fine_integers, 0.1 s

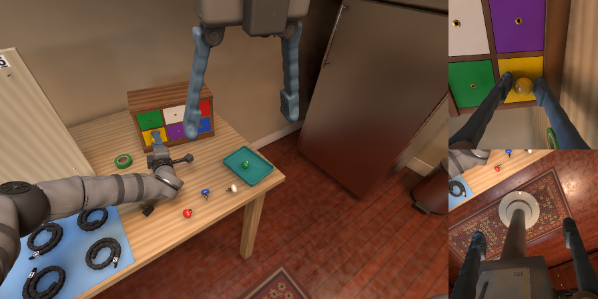R 327 -94 1255, 0 0 -100, 5 -100 0, 124. L 767 99 870, 98 15 -11, -14 19 -97, 35. Camera 100 -18 1430, 70 -16 -70, -22 -98 0
32694,-9391,125475,-31403,-740,2,12400,76675,9898,87021,-12140,12856,-8947,3475

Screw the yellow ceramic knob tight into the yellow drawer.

32702,-9394,125475,-31403,-739,2,12400,76625,9900,86981,-15583,10147,-12265,3475
